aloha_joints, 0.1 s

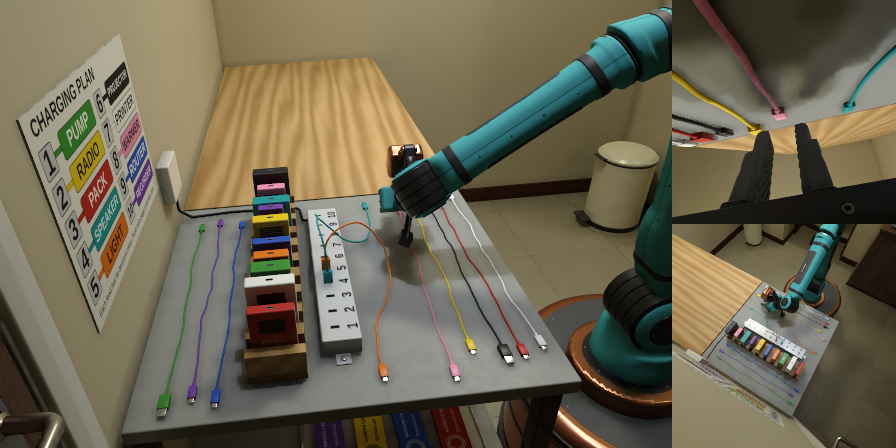R joints 1 -2 126 -58 71 119, 560 -188 835, -2 -81 -59, 100 -3 0, 21. Base. Camera 774 774 1399, -6 -85 -53, -99 10 -4
[0.016, -0.040, 2.199, -1.020, 1.246, 2.069, 0.19, 0.000, 0.000, 0.000]

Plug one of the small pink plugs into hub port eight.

[0.039, -0.025, 2.221, -1.042, 1.211, 2.092, 0.19, 0.000, 0.000, 0.000]
